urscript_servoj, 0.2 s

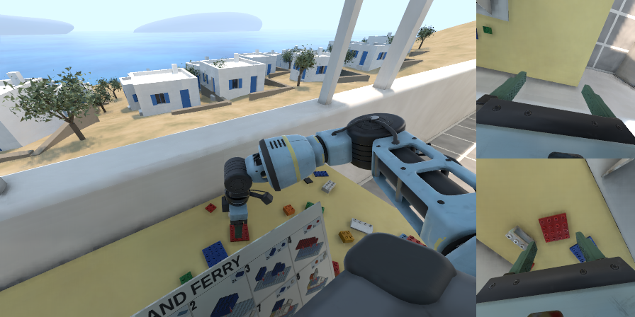R joints 118 43 -110 105 83 -70 -1, 492 -217 65, 2 0 -100, -90 43 -1, 77. L joints 143 61 -84 99 107 -114 42, 463 367 399, 1 0 -100, 0 100 0, 110. Torso joints 381. Base. Head -31 37. Camera 198 -45 577, 69 -41 -60, -51 -86 0
servoj([2.0680, 0.7562, -1.9225, 1.8349, 1.4523, -1.2217, -0.0191]) # right
rq_move(76) # right
servoj([2.4990, 1.0708, -1.4654, 1.7245, 1.8590, -1.9959, 0.7269]) # left
rq_move(0) # left
set_torso([0.381])
set_base([0.000, 0.000, 0.0000])
set_head([-0.5407, 0.6421])

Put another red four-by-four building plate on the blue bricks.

servoj([2.0571, 0.7654, -1.9271, 1.8346, 1.4407, -1.2113, -0.0256]) # right
set_head([-0.5396, 0.6423])
